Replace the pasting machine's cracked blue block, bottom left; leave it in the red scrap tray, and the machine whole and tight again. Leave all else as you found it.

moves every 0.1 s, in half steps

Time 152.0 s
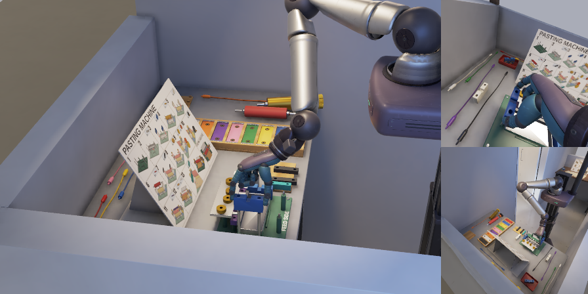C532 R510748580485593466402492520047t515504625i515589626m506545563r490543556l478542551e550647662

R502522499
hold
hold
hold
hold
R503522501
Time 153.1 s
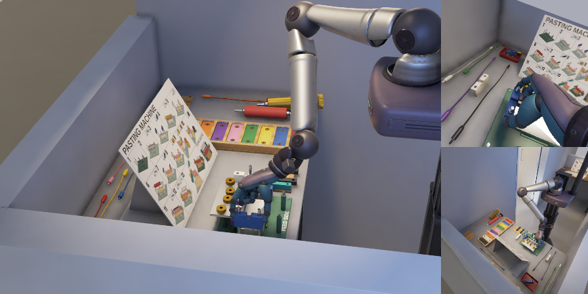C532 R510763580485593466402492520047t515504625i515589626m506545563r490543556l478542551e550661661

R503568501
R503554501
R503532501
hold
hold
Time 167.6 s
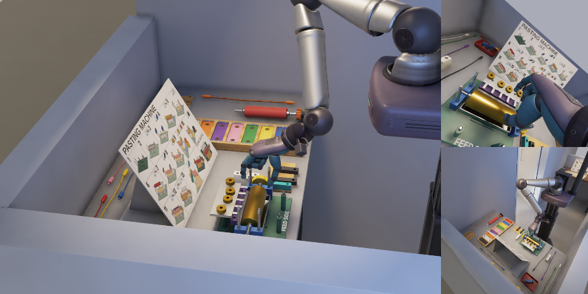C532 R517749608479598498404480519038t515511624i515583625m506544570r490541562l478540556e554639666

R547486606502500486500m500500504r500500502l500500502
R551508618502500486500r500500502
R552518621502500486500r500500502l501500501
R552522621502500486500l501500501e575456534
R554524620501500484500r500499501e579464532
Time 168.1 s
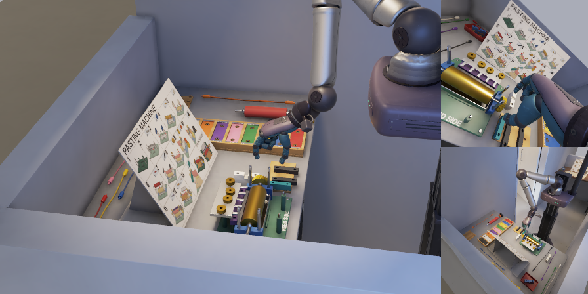C532 R527749630488599499403489519036t515511624i515582625m506544574r490541565l478540558e569626674

R552528617501500484500r500499501
R544550601502500486500l500499501
R535578579503500487500
R521604546
R511614521
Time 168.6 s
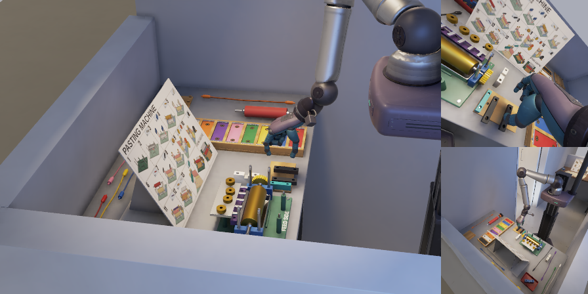C532 R537762652499600499402499519036t515511624i515582625m506544574r490540566l478539560e579629679

R504586504
hold
hold
R501502497
Re503504501
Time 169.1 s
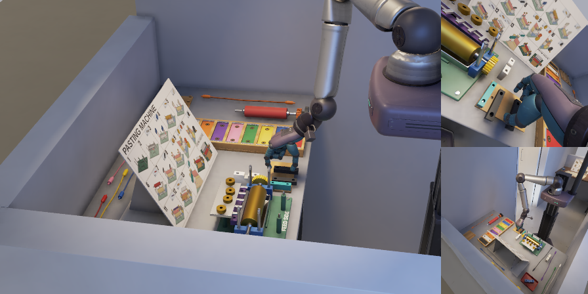C532 R537774653500600500402500519036t515511624i515582625m506544574r490540566l478539560e578640680

hold
hold
hold
R501510497t500488500i500512500
R501520497t500481500i500519500
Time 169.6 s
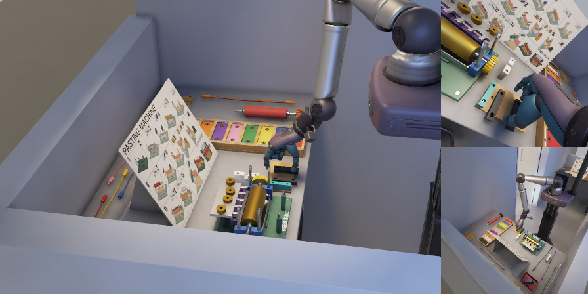C532 R537774653500600500402500519047t515505624i515589626m506544574r490540566l478539560e578641680

R501528497t500484500
R503528496
R501526497
R501522497
R501520497
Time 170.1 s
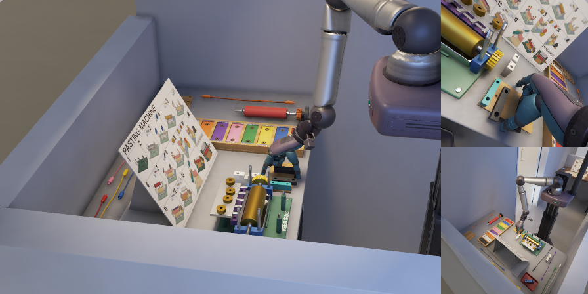C532 R537780652500600500402500519064t515493624i515601625m506544574r490540566l478539560e578647680

R502516499
R504512498
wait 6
R501500497
hold
hold
Rt500513500i500488500
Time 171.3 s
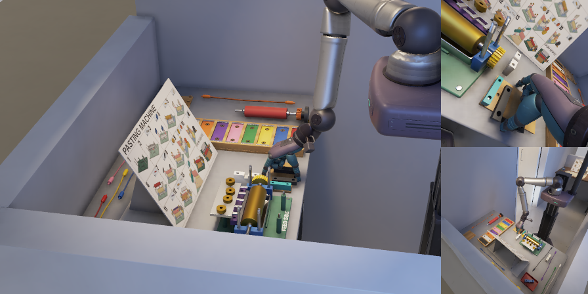C532 R537782652500600500402500519064t515493624i515601625m506544574r490540566l478539560e578649680

Rt500512502i500489502m500500499r500500499l501501499
R502500499t501523502i501479502m500500497r500500497l501500497
Rt501532499i502470499l501500497
R502486499i502471498m500500497r500500497l501500497
R502456499m500500497r500500497l501500497e504458504
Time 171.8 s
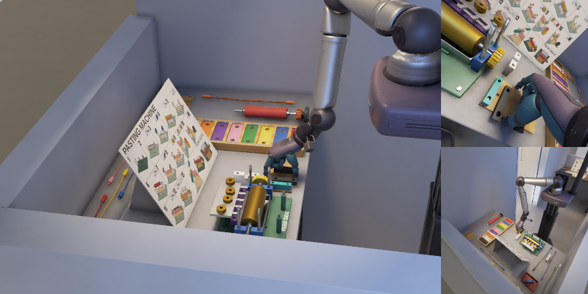C532 R537782652500600500402500519050t515502625i515591626m506544571r490540563l479539557e578648680

R502418499m500500497r500500497e505420502
R502388499m500500497r500500497l500500498e508388498
R503374496t502528498m500500497r500501497l500500498e508374489
R502368495e513368482
R500378478m500500497r500501498l500501498e504378473
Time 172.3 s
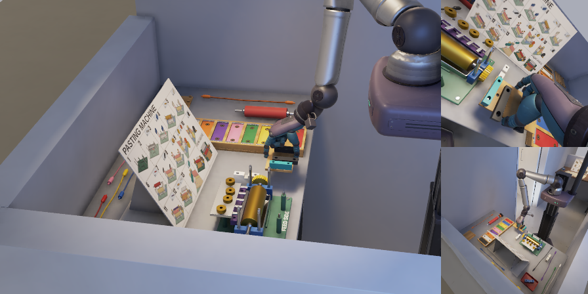C532 R537760652499600500402499519050t515502625i515591626m506544566r490540558l479539553e579627679

R496396448e487402466
R493422416
R491448390m500501498r500501499l500501499
R491464377
R491472372498500501500
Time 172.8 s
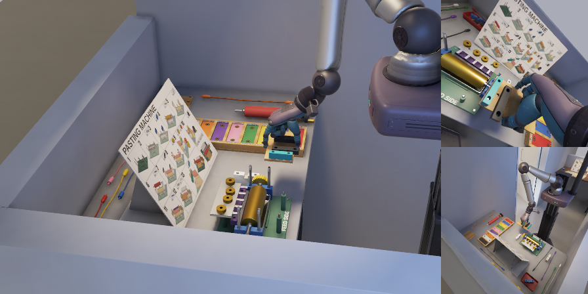C532 R535744636499600500402499519050t515502625i515591626m506545563r490541557l478541551e570613670

R493474371r499501499l500501500e415516451
R493476371e415522447
R493478371e411526440
R493482371e410534433
R492508387497500499500e416556437
